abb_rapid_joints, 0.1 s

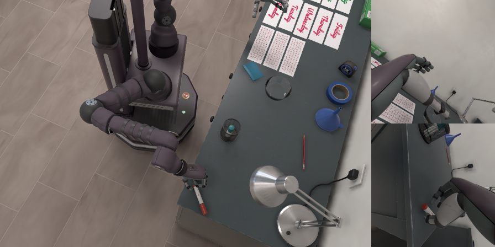R joints -36 -56 -50 114 -55 55 -52, 304 -666 876, 22 -45 -87, 90 44 -1, 13, tips 15 21 139, 15 64 141, 7 35 80, -9 33 70, -22 32 62. L joints 15 -7 10 117 105 48 -53, 532 87 1099, 26 -97 -1, -92 -24 -30, 114, tips 15 24 137, 21 -109 141, 4 -109 141, -13 -110 136, -28 -111 118. Torso joints 288. Camera 215 -969 2271, 1 38 -92, 99 11 6
T_ROB_R: MoveAbsJ [-35.9,-55.6,-49.8,114.5,-54.7,54.5,-52.4], vmax, fine, tool0;
T_ROB_R: g_MoveTo 13.5;
T_ROB_R: Set_thumb [15.1,20.7,139.4];
T_ROB_R: Set_index [15.3,63.5,140.5];
T_ROB_R: Set_middle [6.8,34.9,79.8];
T_ROB_R: Set_ring [-8.8,32.6,69.6];
T_ROB_R: Set_little [-22.3,31.7,62.3];
T_ROB_L: MoveAbsJ [15.5,-7.3,9.8,116.7,104.9,48.2,-53.1], vmax, fine, tool0;
T_ROB_L: g_MoveTo 114.2;
T_ROB_L: Set_thumb [15.0,24.4,137.4];
T_ROB_L: Set_index [21.1,-109.3,140.6];
T_ROB_L: Set_middle [4.0,-109.3,140.5];
T_ROB_L: Set_ring [-12.5,-110.0,135.9];
T_ROB_L: Set_little [-28.0,-111.1,118.1];
Set_torso [287.7];

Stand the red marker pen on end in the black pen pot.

T_ROB_R: MoveAbsJ [-36.2,-55.8,-51.3,114.9,-55.4,53.3,-52.8], vmax, fine, tool0;
T_ROB_R: g_MoveTo 13.4;
T_ROB_R: Set_thumb [14.4,20.6,139.4];
T_ROB_R: Set_middle [6.8,34.7,79.2];
T_ROB_R: Set_ring [-8.8,32.6,69.7];
T_ROB_R: Set_little [-22.4,31.2,62.3];
